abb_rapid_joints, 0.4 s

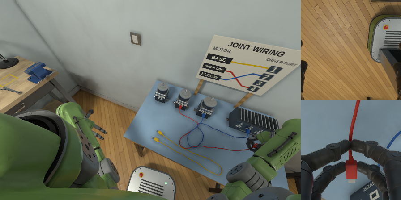R joints 42 -7 68 43 48 -132 -29, 417 -498 93, 0 0 -100, 81 58 0, 0, tips 18 -7 144, 18 6 143, -18 14 146, -18 -13 146. L joints 54 -49 79 77 51 -136 88, 254 431 86, 0 0 -100, 0 -100 0, 126, tips 18 74 147, 18 -74 147, -18 -74 147, -18 74 147. Torso joints 784. Base. Camera 103 19 772, 57 16 -81, 26 -96 0
T_ROB_R: MoveAbsJ [41.9,-6.6,67.7,43.4,48.3,-131.8,-29.3], vmax, fine, tool0;
T_ROB_R: g_MoveTo 0.0;
T_ROB_R: Set_thumb [18.4,-6.8,143.7];
T_ROB_R: Set_index [18.4,6.2,143.3];
T_ROB_R: Set_middle [-18.4,13.7,145.6];
T_ROB_R: Set_ring [-18.4,-13.4,145.7];
T_ROB_L: MoveAbsJ [53.5,-49.2,79.3,76.8,51.3,-136.3,87.8], vmax, fine, tool0;
T_ROB_L: g_MoveTo 126.1;
T_ROB_L: Set_thumb [18.4,74.0,146.6];
T_ROB_L: Set_index [18.4,-74.1,146.5];
T_ROB_L: Set_middle [-18.4,-74.1,146.5];
T_ROB_L: Set_ring [-18.4,74.1,146.5];
Set_torso [784.0];
Set_base [0.0,0.0,0.0];

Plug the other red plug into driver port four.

T_ROB_R: MoveAbsJ [47.0,9.8,53.3,40.5,47.1,-129.7,-64.4], vmax, fine, tool0;
T_ROB_R: Set_thumb [18.3,13.3,131.6];
T_ROB_R: Set_index [18.4,-23.2,123.8];
T_ROB_R: Set_middle [-18.4,-25.0,121.7];
T_ROB_R: Set_ring [-18.4,25.0,122.2];
T_ROB_L: MoveAbsJ [53.5,-49.2,79.2,76.9,51.3,-136.3,87.8], vmax, fine, tool0;
Set_base [0.1,0.0,0.0];
